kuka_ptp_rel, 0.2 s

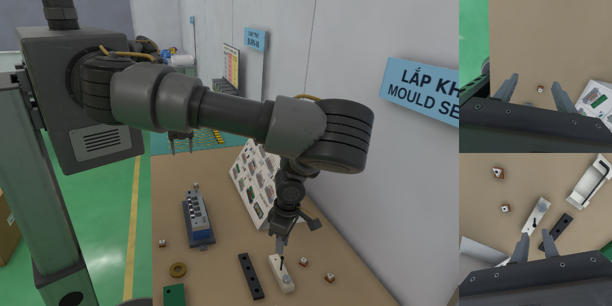R joints 82 54 -123 107 -53 -15 27, 412 -388 123, 0 1 -100, -92 -39 -1, 26. L joints 86 36 -124 109 -56 -14 48, 440 274 144, 0 0 -100, 93 -37 0, 68. Torso joints 913. Base. Camera -54 -774 728, 52 72 -46, 81 -59 0

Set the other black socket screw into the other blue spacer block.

R: PTP_REL {A1 -0.26, A2 0.17, A3 -0.19, A4 -0.63, A5 0.30, A6 -0.02, A7 -1.25}
L: PTP_REL {A1 0.04, A2 -0.11, A3 0.02, A4 0.17, A5 -0.11, A6 -0.10, A7 0.27}
